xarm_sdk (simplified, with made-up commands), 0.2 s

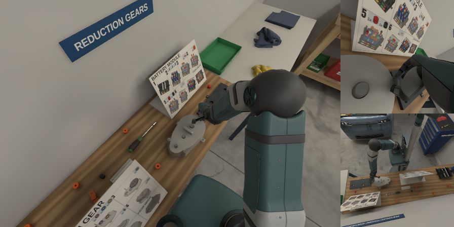R 450 353 73, 2 2 -100, 76 65 2, 0, tips 17 35 106, 19 55 108, 7 44 75. Base. Head 38 59. Camera -7 215 841, 40 32 -86, 62 -79 0
arm.set_servo_cartesian([449.8, 353.4, 73.1, 178.8, -0.1, 130.4])
arm.set_gripper_position(0)
arm.move_thumb(16.8, 34.6, 106.3)
arm.move_index(18.6, 55.2, 108.4)
arm.move_middle(6.8, 43.6, 75.0)
base.move(0.0, 0.0, 0.0)
head.move(38.2, 59.0)

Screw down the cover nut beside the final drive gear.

arm.set_servo_cartesian([449.6, 353.2, 72.3, 178.8, -0.1, 130.5])
arm.set_gripper_position(33)
arm.move_thumb(18.8, 33.3, 105.6)
arm.move_index(18.6, 59.9, 108.5)
arm.move_middle(6.7, 43.5, 74.5)
